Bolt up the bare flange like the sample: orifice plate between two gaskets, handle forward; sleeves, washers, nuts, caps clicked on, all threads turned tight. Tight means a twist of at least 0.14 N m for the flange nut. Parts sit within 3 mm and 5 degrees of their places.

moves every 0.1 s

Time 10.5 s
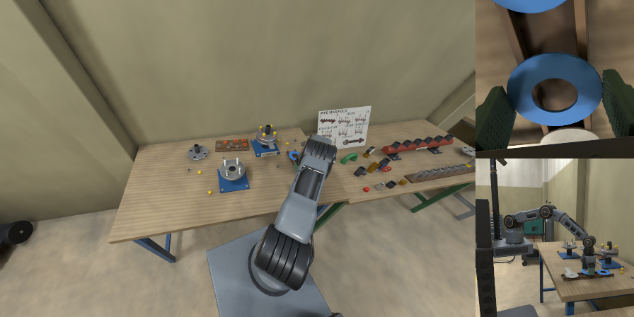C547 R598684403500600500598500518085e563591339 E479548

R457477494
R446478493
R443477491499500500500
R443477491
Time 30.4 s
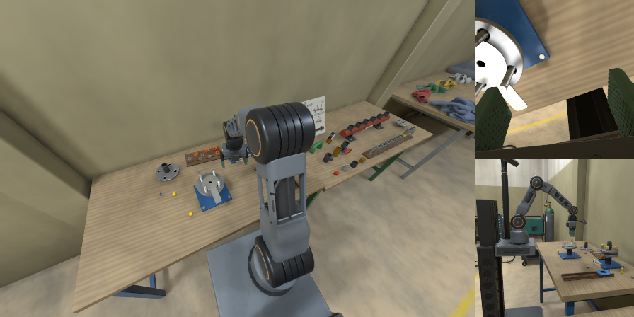C547 R495639372500600500598500518094e516541306 E479548

R500500500 B514499443
B511499456
B507500471
R499500499
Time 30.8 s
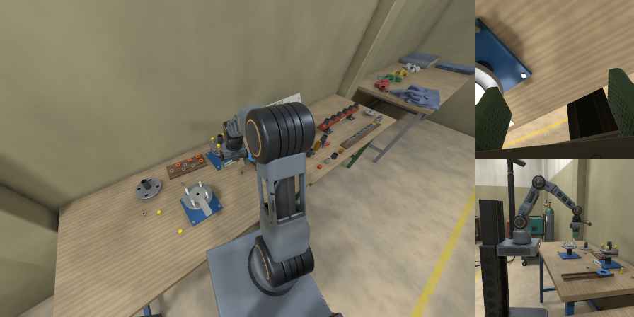C547 R495639372500600500598500518094e516541306 E479548

B503500504
B506500519
B510500533
R499500500500499500500 B513500546
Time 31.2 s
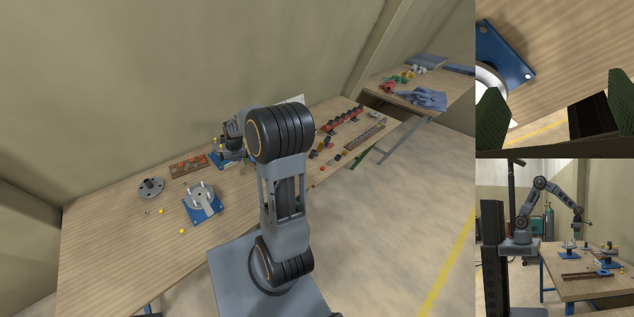C547 R495639372500600500598500518094e515541306 E479548

R498500499 B517501557
B520501566
B522501572
B524502576
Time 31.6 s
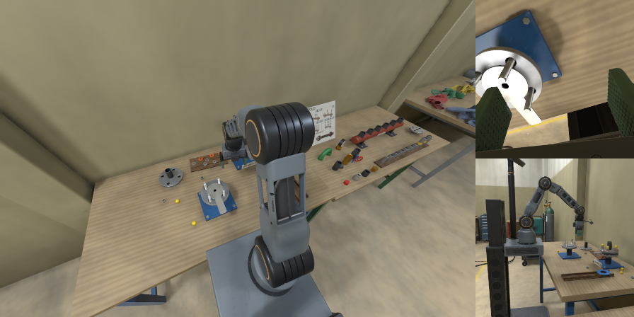C547 R494639372500600500598500519094e516541306 E479548

B524502579
B524502577
B523502571
B521501566
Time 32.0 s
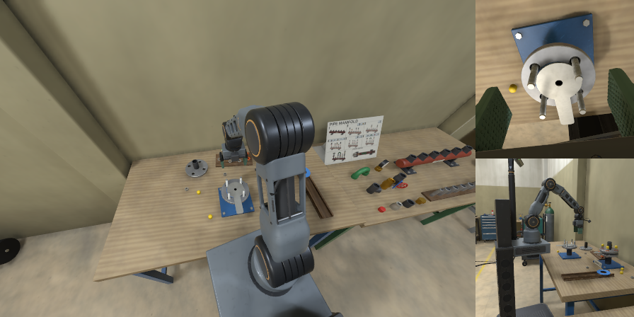C547 R494639372500600500598500519094e514541307 E479548

B518501558
B515501548
B511501535
R501500500 B506500521
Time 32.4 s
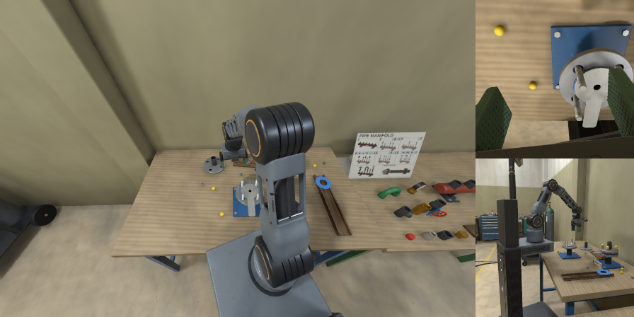C547 R494639372500600500598500519094e516541306 E479548

hold
R502499500
hold
hold
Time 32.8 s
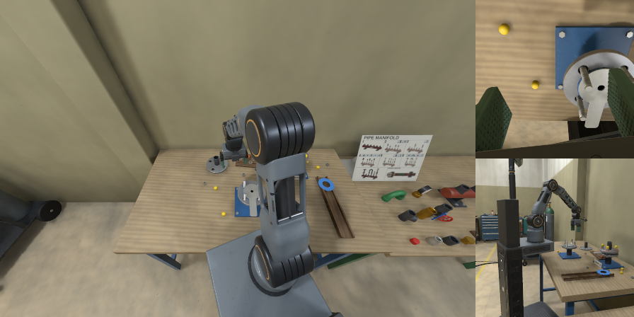C547 R495639372500600500598500519094e516541306 E479548

hold
R501500498500501500500
R505503490500504500500
R510506480500509500500
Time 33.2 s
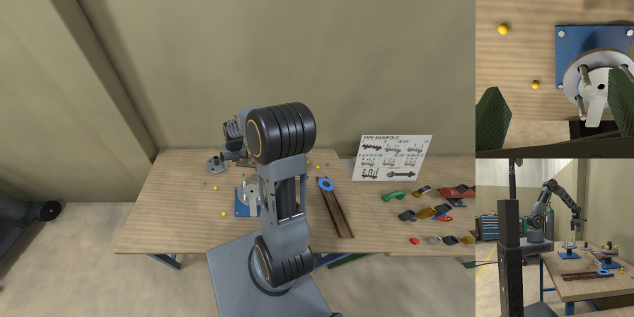C547 R495640370500600500599500516094e517541305 E479548

R515508468500514500500
R519510460500518500500
R521512455500520500500
R522513454500520500500
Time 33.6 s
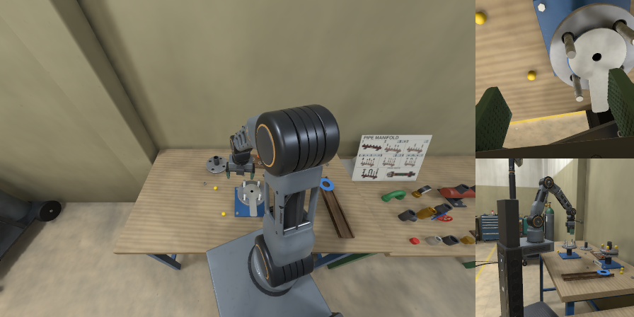C547 R503644355500600501600500492094e520537295 E479548

R520511458499518500500
R516509465499515500500
R511507476500511499500
R507505484500507499500
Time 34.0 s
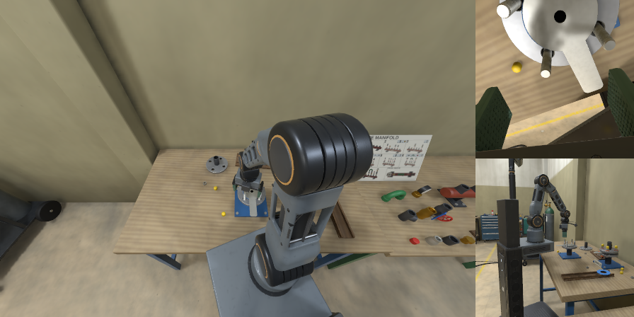C547 R510648340500600500595500470094e523535286 E479548

R504502491500504500500
R503501495499502500500
hold
hold
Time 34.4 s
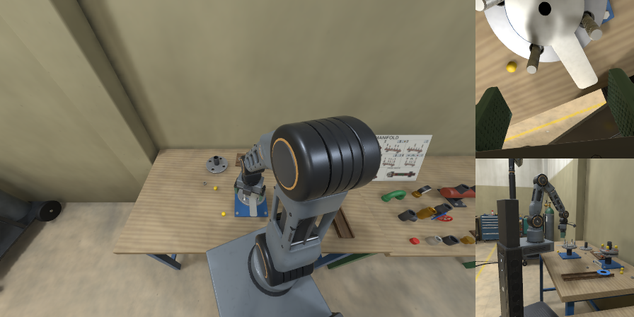C547 R511649337500600500594500466094e524534284 E479548

R500500500500500500500
hold
R501499501500501500500
R510494504500504500500
R522491508500507500500
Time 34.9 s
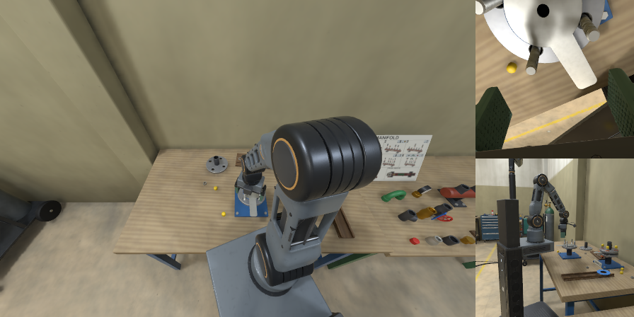C547 R513648337500600500593500463094e524534284 E479548

R537495513500511500500
R548502517500515500500
R555507520500517500500
R558509521500517500500
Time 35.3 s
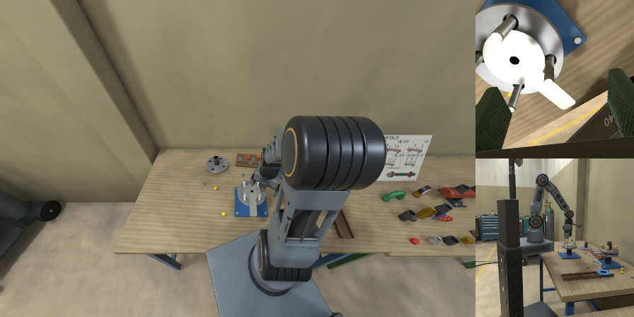C547 R531648344499600500584501446094e528535288 E479548

R559510521500517499500
R559510521500517499500
R559510520500517499500
R559510520500518499500
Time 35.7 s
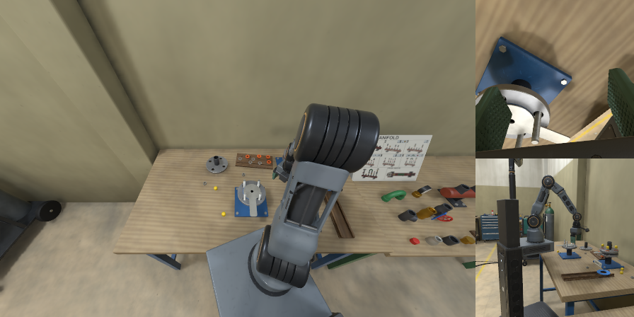C547 R556652352499600500568500427094e537539300 E479548

R559510521500518499500
R559510521500517499500
R558510521500517499500
R558511521500517499500
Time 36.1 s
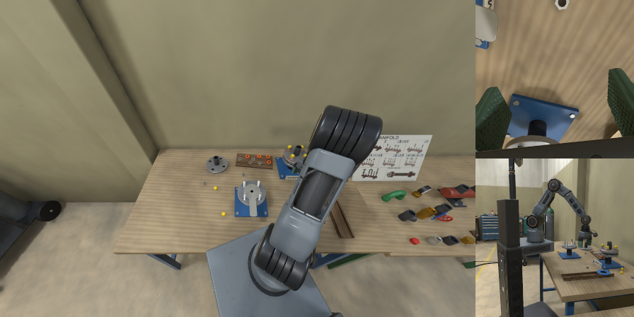C547 R580656361499600500547500412094e550547310 E479548

R558512521500517499500
R558514521501517499500
R556519520501518499500
R552526519500517500500
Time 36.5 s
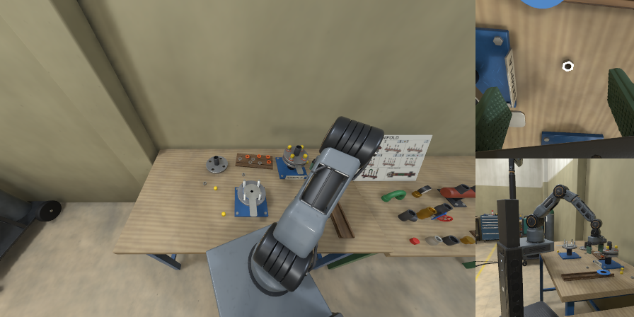C547 R605662369500600500523500403094e563559318 E479548

R543534516500516500500
R532538512500515499500
R518533507500511499500
R507524503500507499500
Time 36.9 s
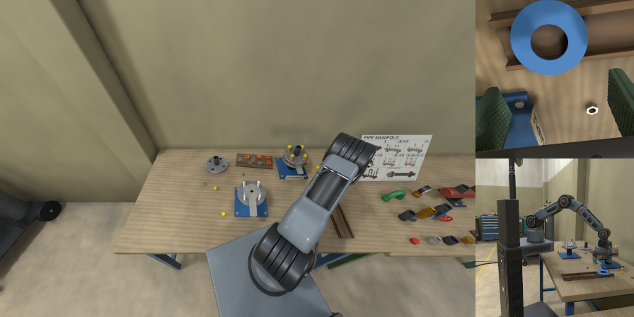C547 R619676374499600499503499400094e574576324 E479548

R501514501501504499500
R500508501
hold
R500501501500500500500
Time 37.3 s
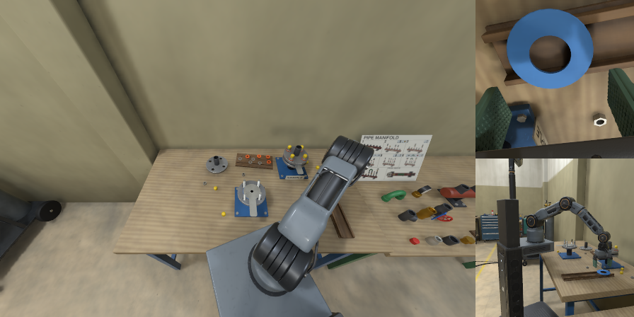C547 R619680374500600500499500400094e575578325 E479548

hold
hold
R508508499
R516515499
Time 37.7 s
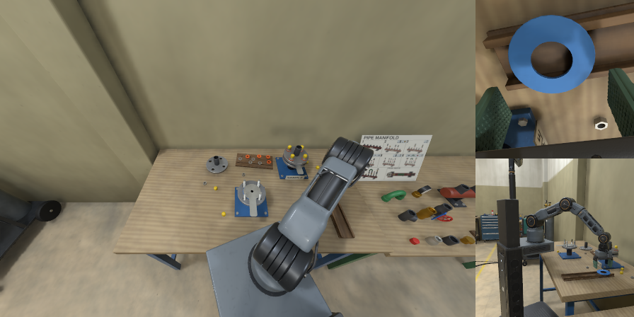C547 R621681375500600500499500400094e576579325 E479548

R516518499
R511515500
R505512500
R502508500
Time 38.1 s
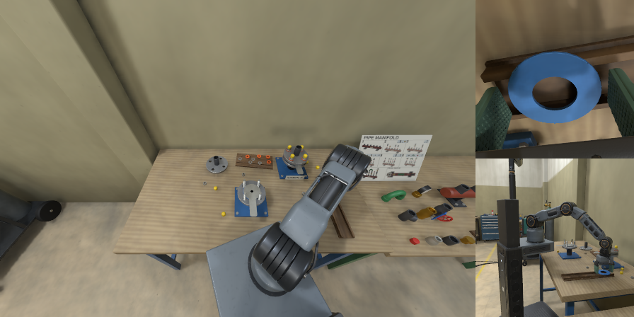C547 R625688374500600500499500400094e579587326 E479548

hold
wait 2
R499500500500500500460
R499500500500500500460
R500500500500500500460
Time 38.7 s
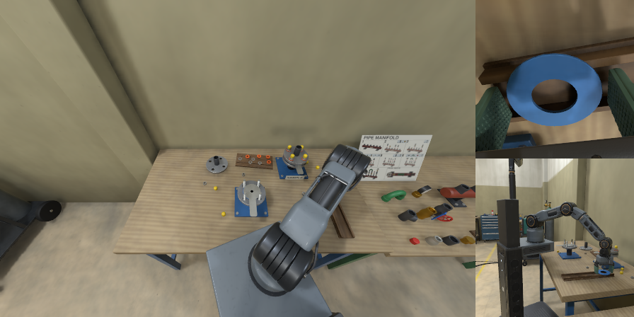C547 R625688374500600500499500400094e579587326 E479548

hold
R500500500500500500460
R500500500500500500490
R500500500500500500490
R500500500500500500490
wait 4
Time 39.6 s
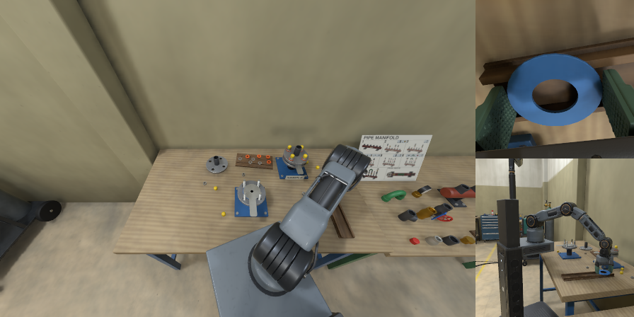C547 R626688374500600500499500400085e579587326 E479548

R500486500500499500500
R498471500500497500500
R489456498500489500500
R477452495500482500500
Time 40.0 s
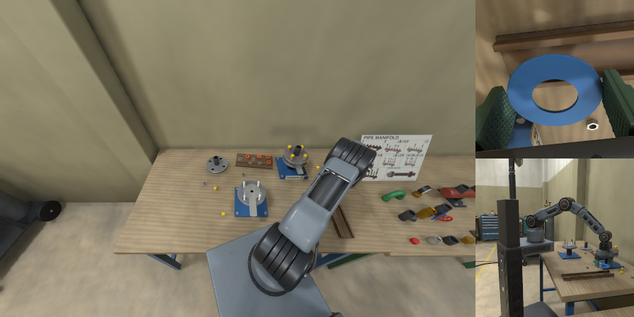C547 R622675374500600500510500401085e576579324 E479548

R463455492500478500500
R451464489499477500500
R443474488499477500500
R440481487500477501500
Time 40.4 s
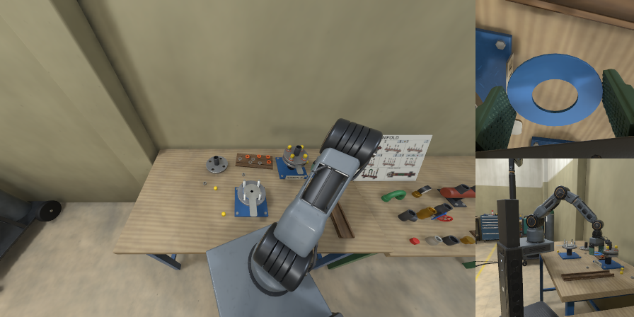C547 R602661369501600500542500409085e563560318 E479548

R438486487500477501500
R437488487500477501500
R437489487499476501500
R438488486499476500500
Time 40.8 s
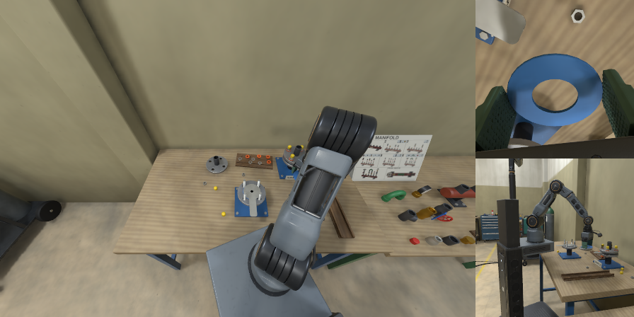C547 R575656364500600500570500429085e549548312 E479548

R438488486500477500500
R437489487500477501500
R437489487500477501500
R437489487500477501500
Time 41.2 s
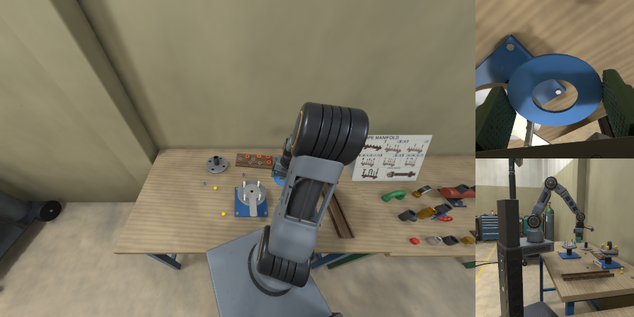C547 R549651358501600500590500456085e536540303 E479548

R437489486500476501500
R438491487500476501500
R441496488499478501500
R446502489499480501500
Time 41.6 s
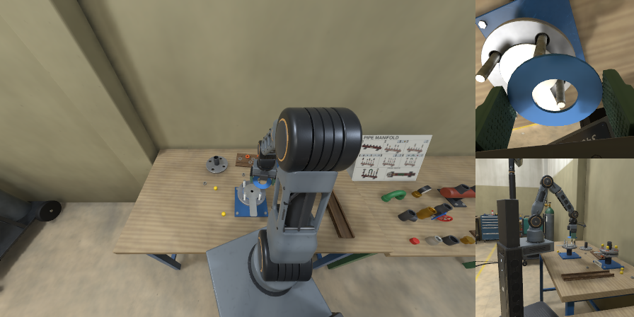C547 R524648353500600500599500487085e527537296 E479548

R462508492500485501500
R479513495500490501500
R492512498500495500500
R497508501500498500500
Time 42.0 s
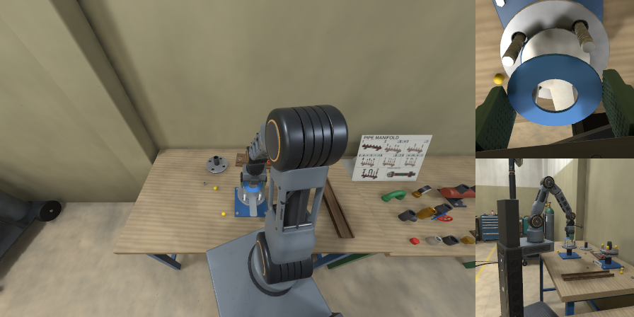C547 R516653351500600500600500500085e523537298 E479548

R499503500
hold
hold
R500501500
R500504500
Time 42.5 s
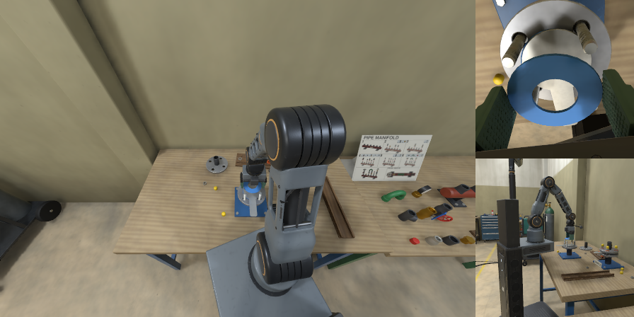C547 R516653351500600500600500500085e523538299 E479548

R500506500
R500506500
R500506500
R500505500
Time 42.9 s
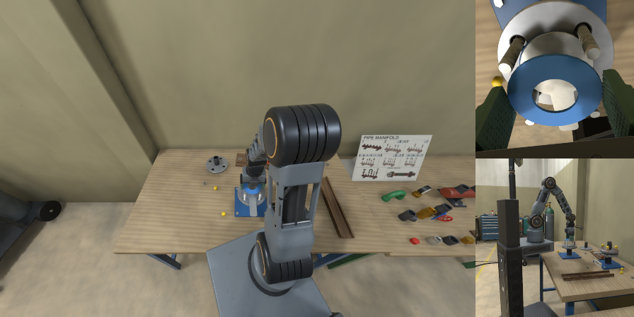C547 R516656351500600500600500501085e523539301 E479548

R500505500
R500506499
R500506499
R500506500
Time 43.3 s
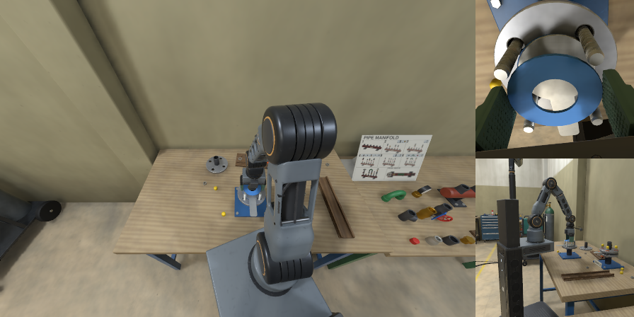C547 R516658351500600500600500501085e523539303 E479548

R500506500
R500506500
R501505500
R501505500
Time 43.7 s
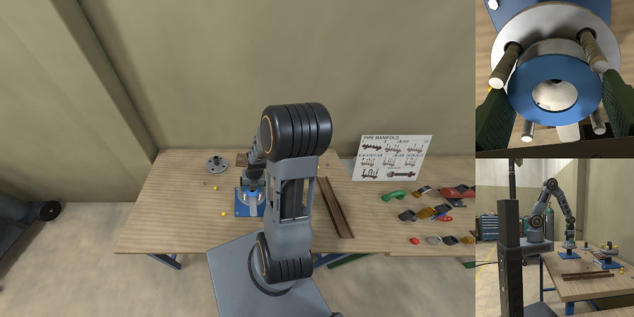C547 R516661351500600500600500501085e522540305 E479548

R500506500
R500506500
R500506500
R500505500
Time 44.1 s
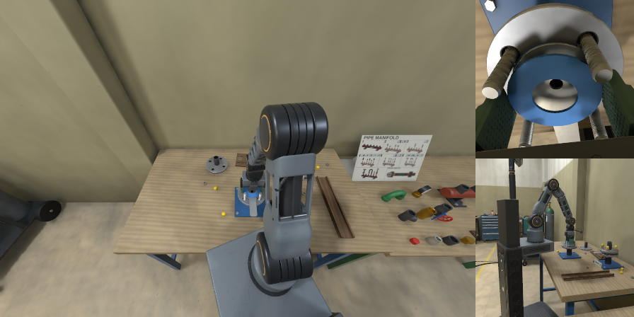C547 R516663351500600500600500501085e522542307 E479548

R500505500
R500506500
R500506500
R500506500
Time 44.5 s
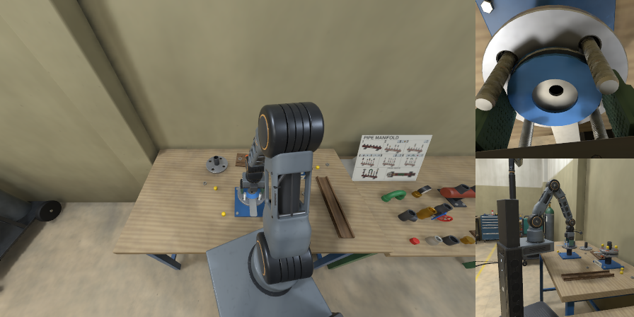C547 R516666351500600500600500501085e522543310 E479548

hold
R500501500
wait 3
R500500500500500500510
R500500500500500500507
hold
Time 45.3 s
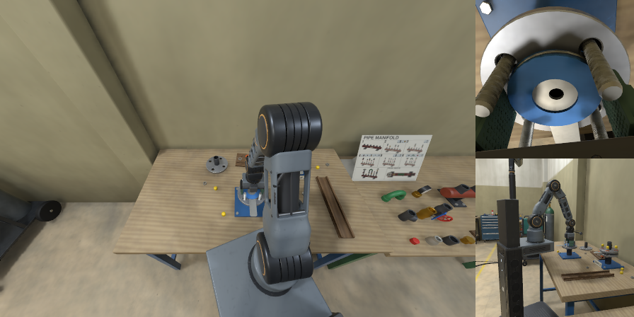C547 R516667351500600500600500501085e522543310 E479548

hold
hold
hold
R500494500
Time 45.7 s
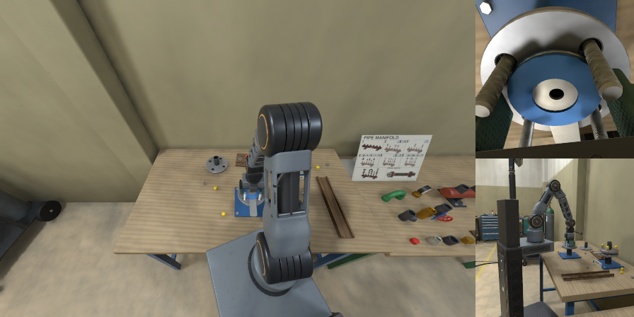C547 R516667351500600500600500501092e522543310 E479548

R500482500500501500500
R498467502500503500500
R495454505500506500500
R486454514500507500500
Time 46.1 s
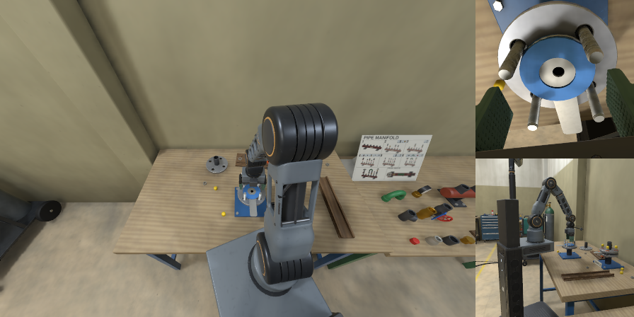C547 R515657352500600500600500497092e523538300 E479548

R474467526500508500500
R463486537500508500500
R459504541499508500500
R458516541499508500500
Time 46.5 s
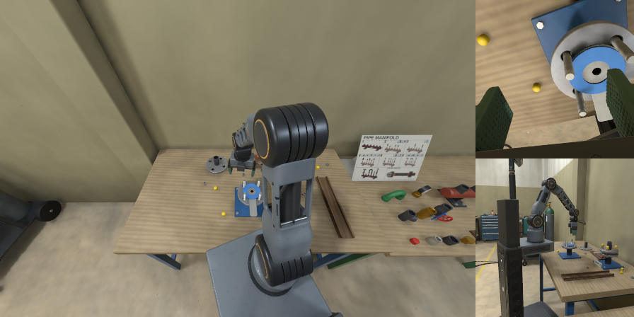C547 R501646365500600500599500485092e518540304 E479548

R459523540500508500500
R459526540501508501500
R460527540501508501500
R460527540501508500500
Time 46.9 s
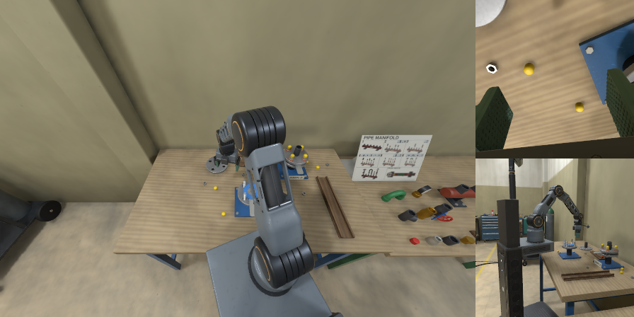C547 R484656382500600500596500473092e508553321 E479548

R459527540500508500500
R461526538500508501500
R464524536501507501500
R470520529501506501500
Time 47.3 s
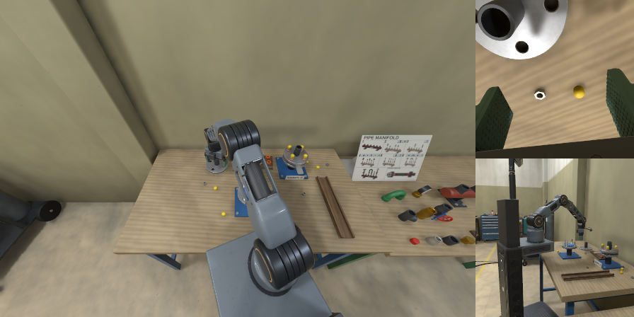C547 R468666398500600499593500462092e498571334 E479548

R479514521501504500500
R488509513501502500500
R493505507
R496503504500501501500
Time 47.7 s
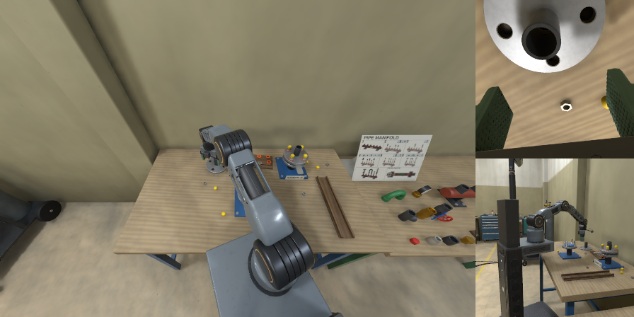C547 R462670405500600500591500459092e495581338 E479548

hold
hold
hold
hold
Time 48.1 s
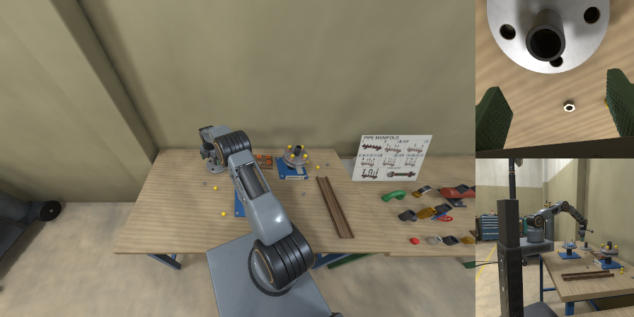C547 R461671405500600500591500458092e495582338 E479548

R505503511500500500460
R510507522500500500460
R512513524500500500460
R510518519500500500462
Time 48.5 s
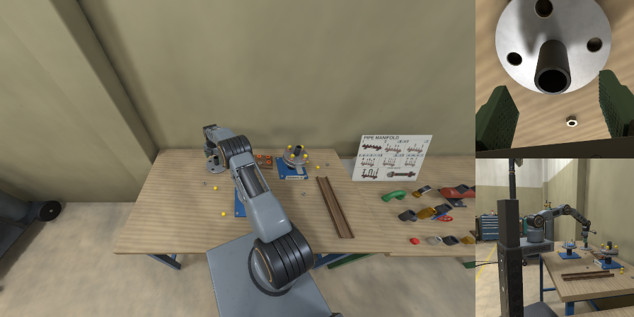C547 R465674413500600500591500458074e496589342 E479548

R505522511
R502524504
R500519500
R500511500
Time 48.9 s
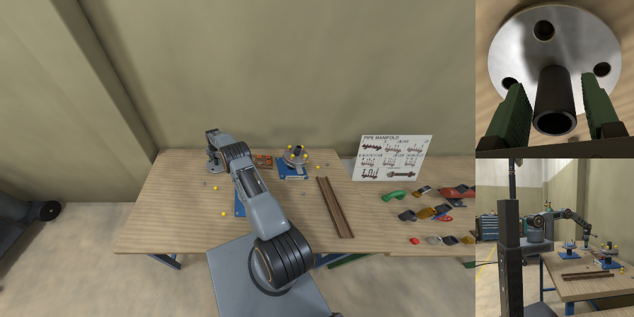C547 R466683415500600500591500458050e497598344 E479548

R500505500
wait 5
R500500500500500500460
R500500500500500500460
R500500500500500500460
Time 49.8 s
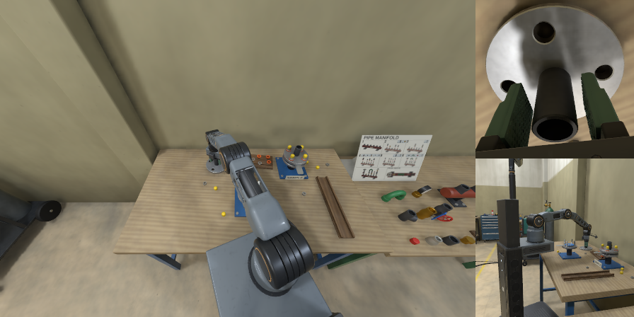C547 R466684415500600500591500458050e496599344 E479548

hold
hold
R500500500500500500460
hold
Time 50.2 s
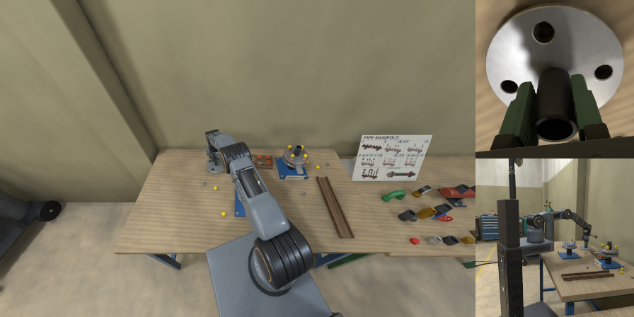C547 R466684415500600500591500458032e496599344 E479548

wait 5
R500496500
R500492500
R500482500
R500470500
